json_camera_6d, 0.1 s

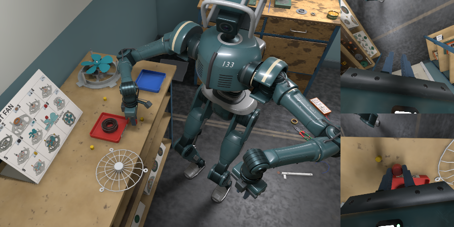R -173 33 1315, 2 66 75, -3 75 -66, 26. L 258 279 969, 2 66 75, 60 59 -53, 20. Base. Camera 1065, -2 -66 -75
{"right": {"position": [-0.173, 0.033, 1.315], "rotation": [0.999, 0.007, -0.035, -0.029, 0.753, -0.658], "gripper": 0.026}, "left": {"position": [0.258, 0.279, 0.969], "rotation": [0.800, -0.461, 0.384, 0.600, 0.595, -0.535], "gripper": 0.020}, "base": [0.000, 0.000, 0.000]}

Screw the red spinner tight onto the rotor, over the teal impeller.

{"right": {"position": [-0.173, 0.033, 1.315], "rotation": [0.999, 0.007, -0.036, -0.029, 0.752, -0.658], "gripper": 0.000}, "left": {"position": [0.258, 0.279, 0.969], "rotation": [0.800, -0.461, 0.384, 0.600, 0.595, -0.535], "gripper": 0.020}, "base": [0.000, 0.000, -0.002]}
